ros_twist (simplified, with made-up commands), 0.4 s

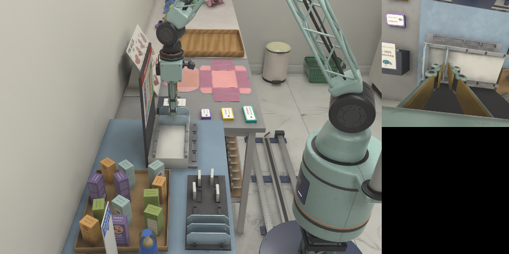R 639 -215 112, 0 0 -100, 1 100 0, 15. Camera 556 1067 914, 1 -83 -56, -100 -1 0

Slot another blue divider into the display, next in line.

twist: {linear: {x: -0.025, y: 0.098, z: 0.128}, angular: {x: 0.00, y: -0.01, z: 0.00}}
gripper: {position: 0.015}
